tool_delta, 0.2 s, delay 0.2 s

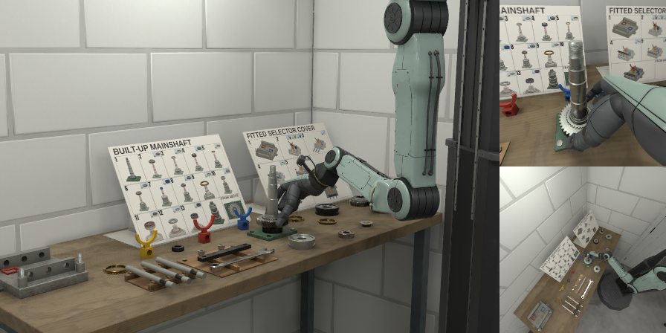R 74 489 1917, -55 82 -17, -30 0 95, 60, tips 21 2 149, 20 108 150, 8 54 76, -13 52 67. Base. Camera 1362, 0 17 98, 100 0 0

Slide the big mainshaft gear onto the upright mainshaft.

R499501497500500500487t500500500i500500500m500500500r500500500 B500500500
